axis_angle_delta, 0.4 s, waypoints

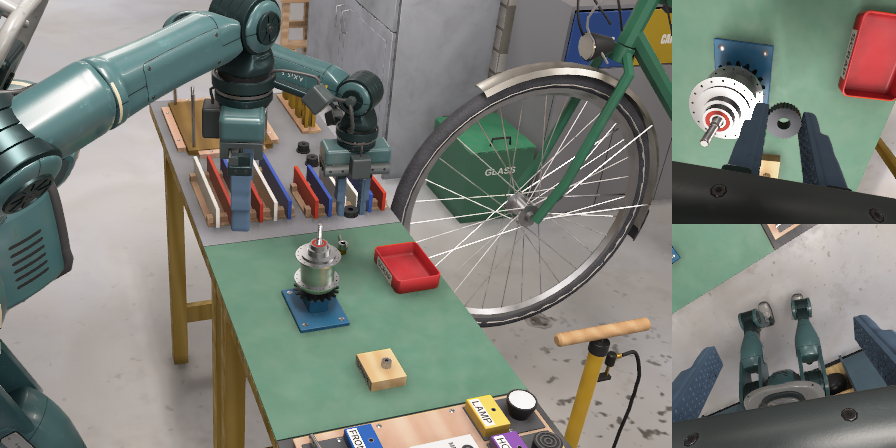R 402 -109 416, 0 0 -100, 0 -100 0, 110. L 574 265 185, 0 -1 -100, 99 17 0, 26. Base. Camera 430 -971 904, 8 85 -52, 100 -6 7

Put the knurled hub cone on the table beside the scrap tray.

right position: 0.0 0.0 0.0
left position: 3.3 2.8 -6.3; rotation: 0.02 -0.01 -1.00 26.4; gripper: 1.7
base: 0.0 0.0 0.0
